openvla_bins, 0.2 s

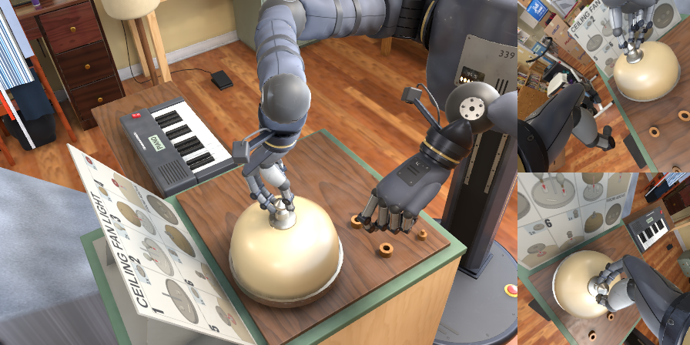R 36 57 820, 40 81 42, -69 -3 73, 20, tips 11 27 125, 24 58 124, 4 65 125, -11 43 56, -22 42 51. L 217 83 760, 9 73 68, 89 -37 28, 32, tips 16 -14 108, 16 -79 109, 6 -44 74, -10 -40 66, -21 -39 60. Camera 778, -9 -73 -67

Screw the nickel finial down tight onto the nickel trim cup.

128 128 129 126 109 110 64 128 125 128 128 130 128 128 130 128 128 128 128 128 128 128 128 128 128 128 128 128 86 128 128 128 128 128 128 128 128 128 128 128 128 128 128 128
